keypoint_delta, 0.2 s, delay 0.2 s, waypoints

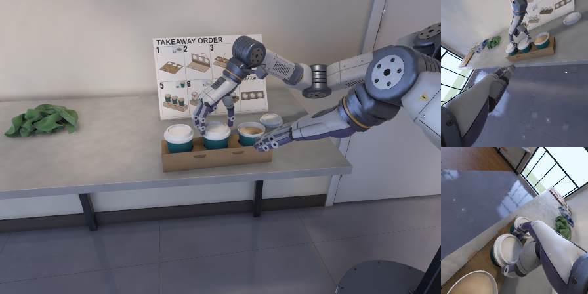R -13 409 779, 0 100 0, -91 0 -42, 74, tips 14 1 124, 24 91 126, 6 90 124, -10 43 56, -22 41 51. L 166 326 459, 0 100 0, 76 0 -65, 31, tips 56 -104 75, 27 -144 96, 5 -156 100, -18 -144 98, -40 -123 85. Base. Camera 1279, 0 52 85, 100 0 0

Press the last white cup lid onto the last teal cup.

R520470520510500505490500495t501495500i500505500m500508501r500497508l501498507 L500500500502501497496501504t499500500i500500500m500500500l500500500 B500500500
